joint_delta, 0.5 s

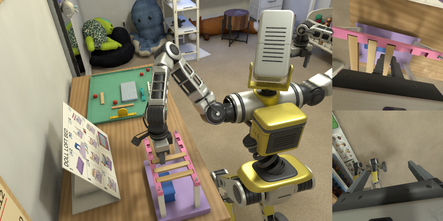R joints -5 115 27 116 -58 97 -145, 320 -338 220, 0 0 -100, 0 -100 0, 110. L joints 147 26 48 123 44 71 -70, -73 471 184, 1 0 -100, 100 2 1, 19. Torso joints 237. Base. Camera -750 552 913, 79 -13 -60, -22 -97 -8

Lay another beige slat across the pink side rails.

R500500500500500500500500 L498500505506505491498481 B500500500
